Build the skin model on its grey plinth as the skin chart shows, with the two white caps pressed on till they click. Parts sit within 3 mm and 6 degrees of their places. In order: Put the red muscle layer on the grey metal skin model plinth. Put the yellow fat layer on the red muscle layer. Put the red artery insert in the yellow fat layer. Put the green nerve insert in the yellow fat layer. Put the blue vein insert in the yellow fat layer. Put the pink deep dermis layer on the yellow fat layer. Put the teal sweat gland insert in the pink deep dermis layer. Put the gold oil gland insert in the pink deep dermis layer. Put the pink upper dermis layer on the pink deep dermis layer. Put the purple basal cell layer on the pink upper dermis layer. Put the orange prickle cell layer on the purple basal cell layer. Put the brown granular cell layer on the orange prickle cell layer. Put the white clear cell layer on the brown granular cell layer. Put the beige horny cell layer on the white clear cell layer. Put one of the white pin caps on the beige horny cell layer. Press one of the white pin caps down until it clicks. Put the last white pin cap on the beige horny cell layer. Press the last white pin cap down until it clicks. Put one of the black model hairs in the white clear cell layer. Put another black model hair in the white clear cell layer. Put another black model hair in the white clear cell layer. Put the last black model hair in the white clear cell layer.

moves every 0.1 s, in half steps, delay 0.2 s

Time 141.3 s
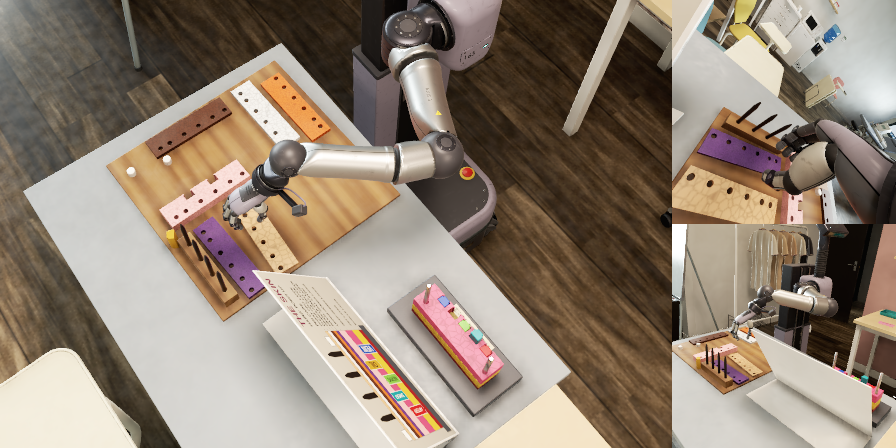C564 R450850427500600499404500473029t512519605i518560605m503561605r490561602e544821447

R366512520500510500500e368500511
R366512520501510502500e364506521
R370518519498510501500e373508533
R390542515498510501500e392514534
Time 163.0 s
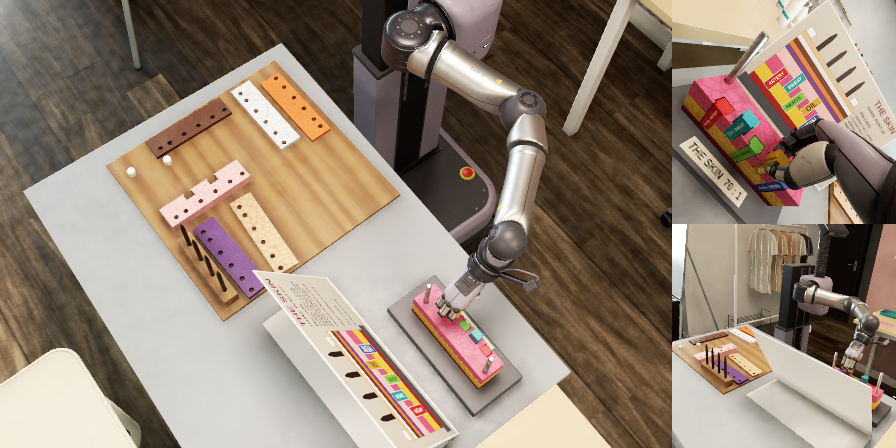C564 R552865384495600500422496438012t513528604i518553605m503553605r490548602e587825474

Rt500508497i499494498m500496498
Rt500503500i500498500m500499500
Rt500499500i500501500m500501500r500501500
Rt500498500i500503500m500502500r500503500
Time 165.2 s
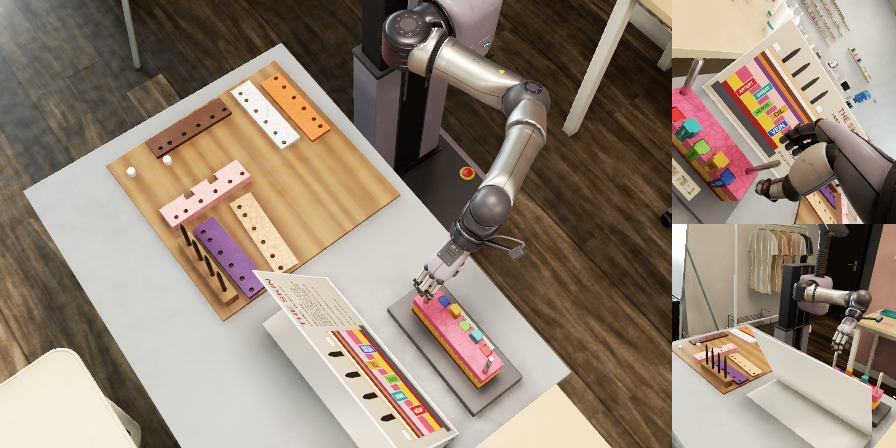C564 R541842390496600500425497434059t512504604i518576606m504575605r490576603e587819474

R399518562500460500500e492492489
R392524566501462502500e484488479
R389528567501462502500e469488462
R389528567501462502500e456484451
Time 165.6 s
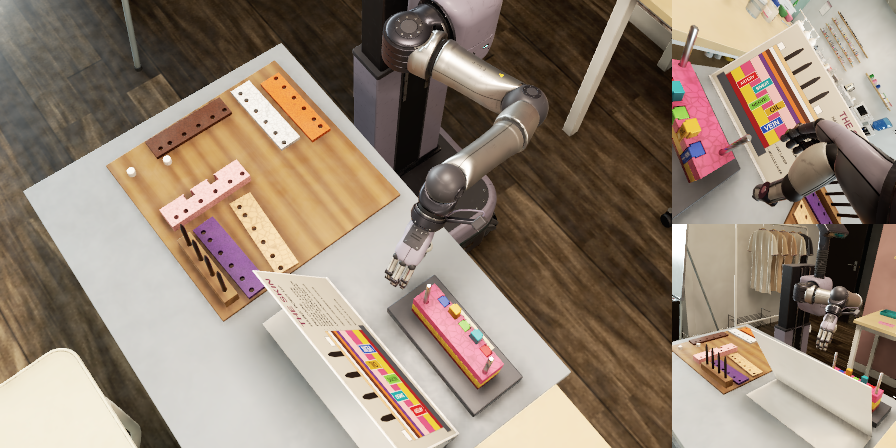C564 R527844399497600499444498417064t512501604i518578605m504577605r490578603e587821473

R389528567500462500500e444482441
R389528567502464499500e426480433
R389526567502464499500e410484427
R390526567503462501500e392486428
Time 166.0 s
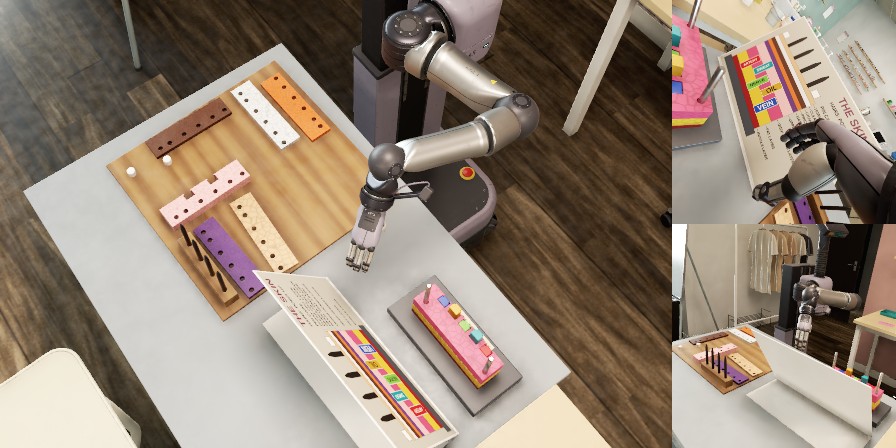C564 R507849411497600499464498407064t512501604i518578605m504577605r490578603e580818466

R390526567501462502500e379490433
R390528567500462500500e369492440
R389528567500462500500
R389526567500464500500e347470467
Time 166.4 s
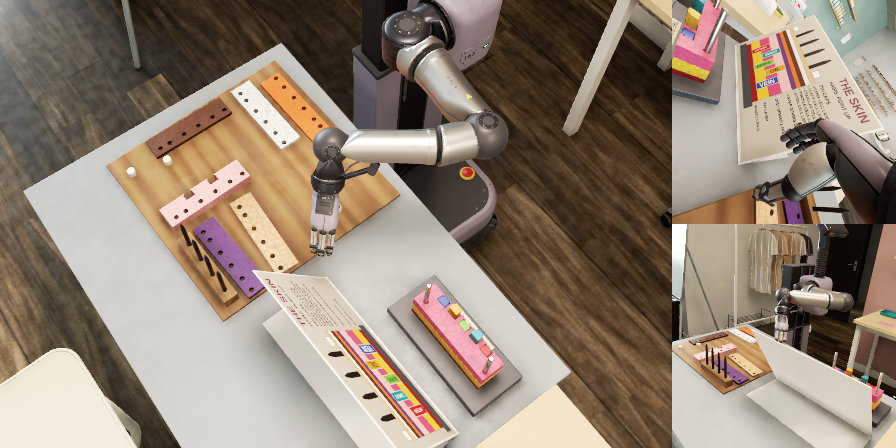C564 R488854422498600499486499401064t512501604i518578605m504577605r490578603e562816453

R389526567500464500500e341448486
R391526568502464499500e342440504
R391528568502462499500e343452519
R391528568503462501500e345476532
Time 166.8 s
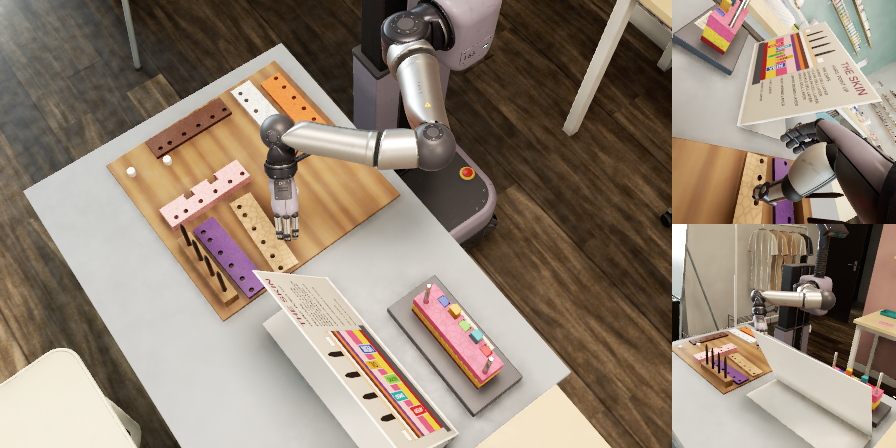C564 R468859434498600499509499400064t512501604i518578605m504577605r490578603e536811446

R389528567501462502500e351496542
R390528567501464502500e356510553
R390528567500464500500
R392528566500464500500
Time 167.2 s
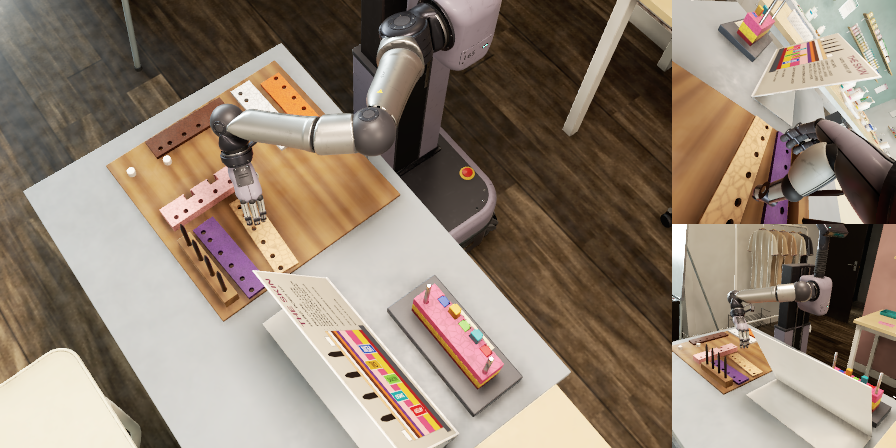C564 R451864444499600499529500404064t512501604i518578605m504577605r490578603e508805451

R396526564500464500500
R406526558501466502500
R433530544501476502500
R459532529501486502500
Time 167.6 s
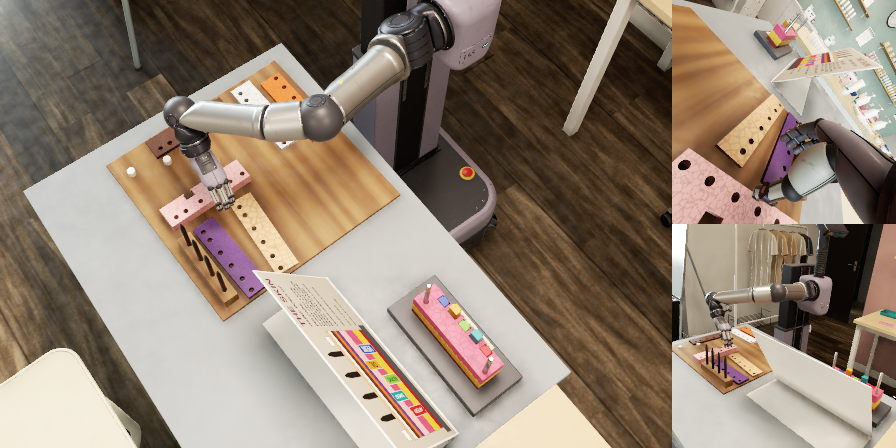C564 R428870457500600500553500415064t512501604i518578605m504577605r490578603e484812464

R483522511
R495510503
hold
hold
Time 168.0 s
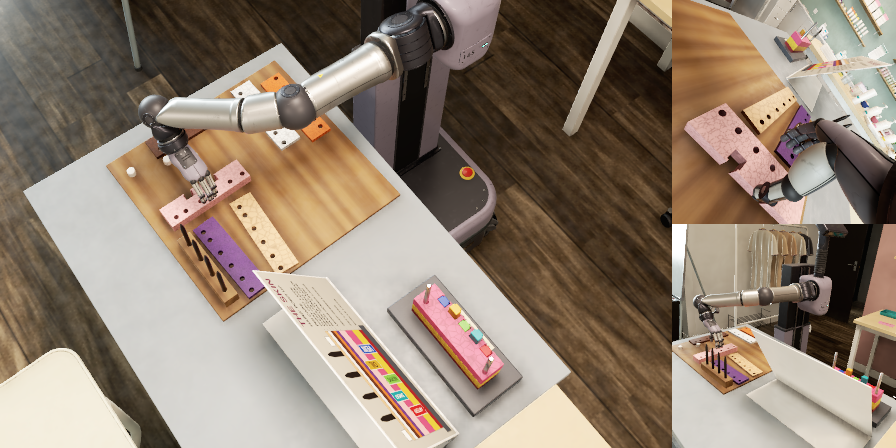C564 R418875464500600500562500422064t512501604i518578605m504577605r490578603e474819474

hold
hold
hold
R505498497
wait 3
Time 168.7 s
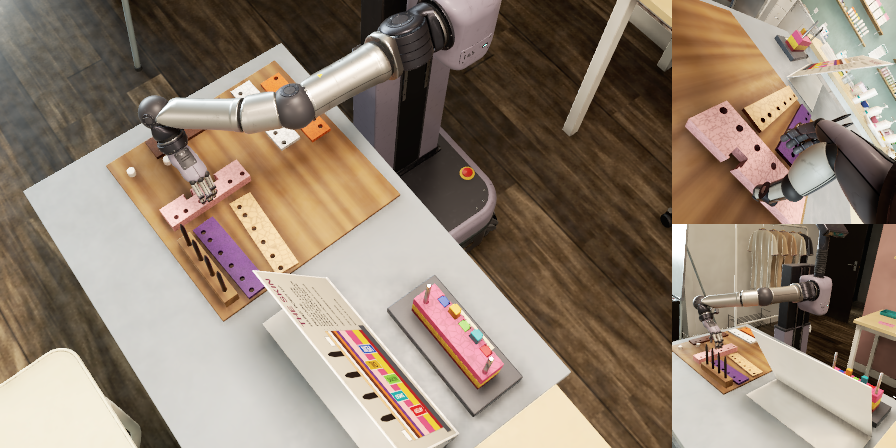C564 R418876463500600500562500422064t512501604i518578605m504577605r490578603e474819474

hold
R506516503
R510532506499502498500
R510544506
R507544505
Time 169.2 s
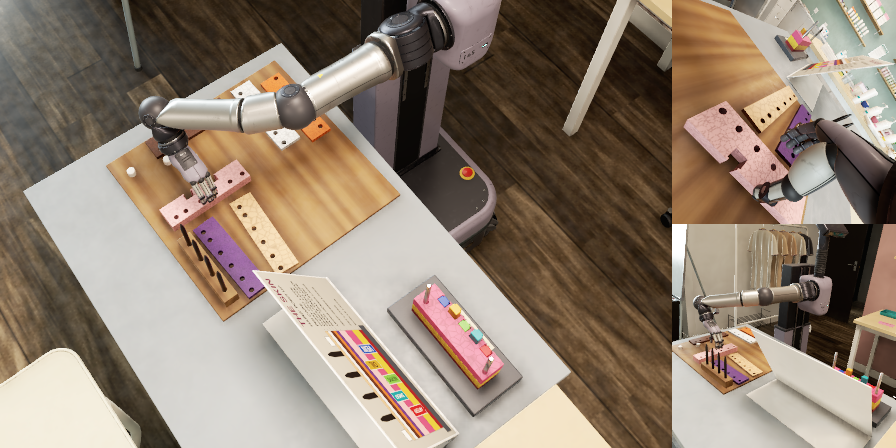C564 R419876463500600500562500422064t512501604i518578605m504577605r490578603e474819474

R504540503
R503534501
R504520498
hold
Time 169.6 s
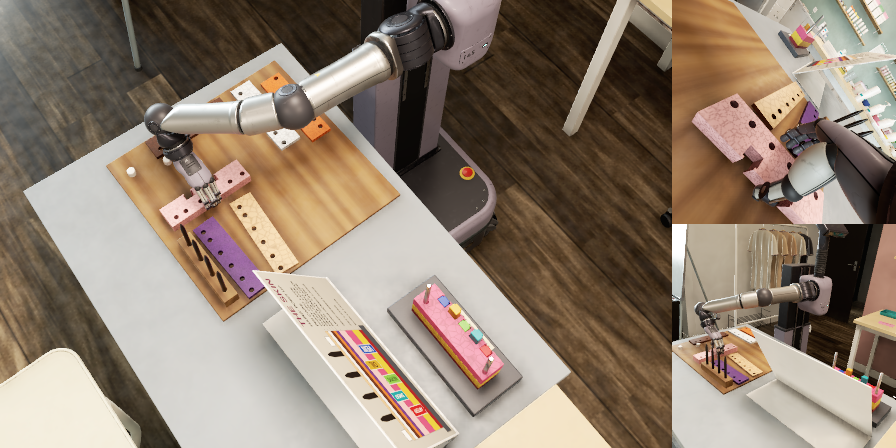C564 R420884464501600500561499421064t512501604i518578605m504577605r490578603e473820475

hold
R503498501t500505500i500496500m500496500r500497500
Rt500511500i500489500m500489500r500489500
Rt501509500i500496500m500497500r500494500
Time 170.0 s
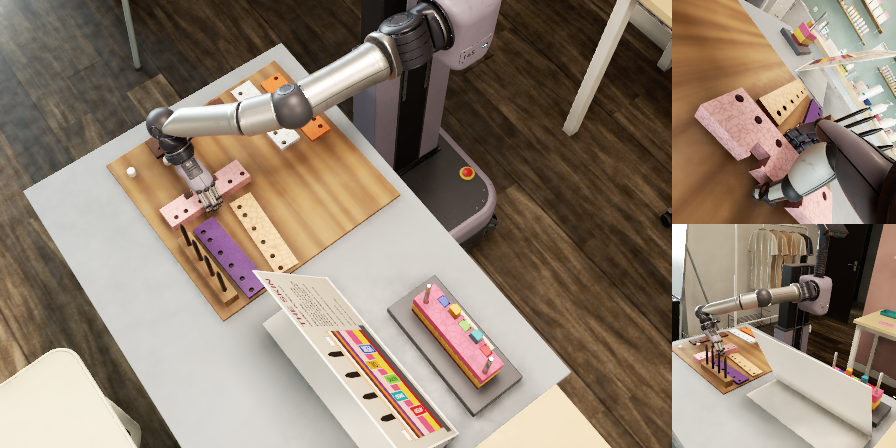C564 R420887464501600500561499421064t512501604i518578605m504577605r490578603e473821476

Rt500502500i500498500m500498500r500499500
Rt501510500i500496500m500498500r500499499
Rt501522497i499488499m500493499
Rt502533493i499482497m500490498r500496500
Rm500490498r500495500
